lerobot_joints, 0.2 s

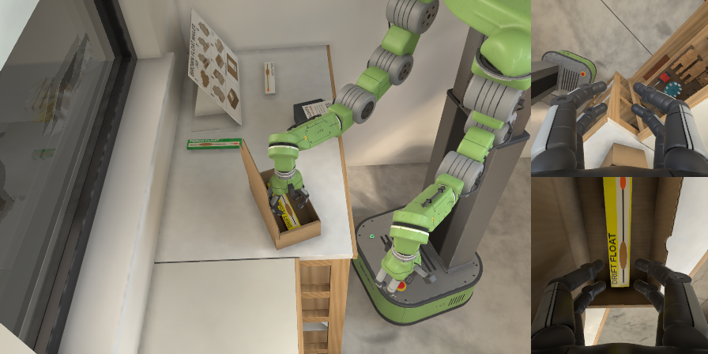R joints -26 25 37 44 130 135 -25, 569 43 92, 1 1 -100, -100 -2 -1, 42, tips 18 -29 146, 18 29 147, -18 30 146, -18 -30 146. L joints 33 -24 85 55 70 -159 -122, 405 408 135, 0 -1 -100, 93 36 -1, 37, tips 18 26 147, 18 -26 147, -18 -26 147, -18 26 147. Torso joints 722. Base. Camera 827 910 1302, -15 -63 -76, -95 31 -8
{"right_j1.pos": -26.0, "right_j2.pos": 25.5, "right_j3.pos": 37.3, "right_j4.pos": 44.1, "right_j5.pos": 129.8, "right_j6.pos": 135.0, "right_j7.pos": -25.2, "right_grip.pos": 33, "right_thumb_x.pos": 18.4, "right_thumb_y.pos": -28.7, "right_thumb_z.pos": 146.5, "right_index_x.pos": 18.4, "right_index_y.pos": 29.4, "right_index_z.pos": 146.5, "right_middle_x.pos": -18.4, "right_middle_y.pos": 29.8, "right_middle_z.pos": 146.3, "right_ring_x.pos": -18.4, "right_ring_y.pos": -29.7, "right_ring_z.pos": 146.3, "left_j1.pos": 33.1, "left_j2.pos": -23.7, "left_j3.pos": 84.7, "left_j4.pos": 55.4, "left_j5.pos": 70.3, "left_j6.pos": -159.3, "left_j7.pos": -121.7, "left_grip.pos": 29, "left_thumb_x.pos": 18.3, "left_thumb_y.pos": 26.5, "left_thumb_z.pos": 146.7, "left_index_x.pos": 18.4, "left_index_y.pos": -26.1, "left_index_z.pos": 146.5, "left_middle_x.pos": -18.4, "left_middle_y.pos": -26.1, "left_middle_z.pos": 146.8, "left_ring_x.pos": -18.4, "left_ring_y.pos": 26.4, "left_ring_z.pos": 146.5, "t1.pos": 721.7, "forward.pos": 0.0, "left.pos": 0.0, "turn_left.pos": 0.0}

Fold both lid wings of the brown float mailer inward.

{"right_j1.pos": -23.2, "right_j2.pos": 20.4, "right_j3.pos": 47.9, "right_j4.pos": 43.5, "right_j5.pos": 123.4, "right_j6.pos": 144.3, "right_j7.pos": -34.7, "right_grip.pos": 29, "right_thumb_x.pos": 18.4, "right_thumb_y.pos": -26.5, "right_thumb_z.pos": 146.5, "right_index_x.pos": 18.4, "right_index_y.pos": 25.4, "right_index_z.pos": 146.5, "right_middle_x.pos": -18.4, "right_middle_y.pos": 26.6, "right_middle_z.pos": 146.3, "right_ring_x.pos": -18.4, "right_ring_y.pos": -26.5, "right_ring_z.pos": 146.3, "left_j1.pos": 26.6, "left_j2.pos": -19.2, "left_j3.pos": 86.4, "left_j4.pos": 48.8, "left_j5.pos": 71.1, "left_j6.pos": -158.8, "left_j7.pos": -118.6, "left_grip.pos": 29, "left_thumb_x.pos": 18.3, "left_thumb_y.pos": 26.7, "left_thumb_z.pos": 146.8, "left_index_x.pos": 18.4, "left_index_y.pos": -26.3, "left_index_z.pos": 146.8, "left_middle_x.pos": -18.4, "left_middle_y.pos": -26.5, "left_middle_z.pos": 146.9, "left_ring_x.pos": -18.4, "left_ring_y.pos": 26.4, "left_ring_z.pos": 146.8, "t1.pos": 721.6, "forward.pos": 0.0, "left.pos": -0.1, "turn_left.pos": 0.0}
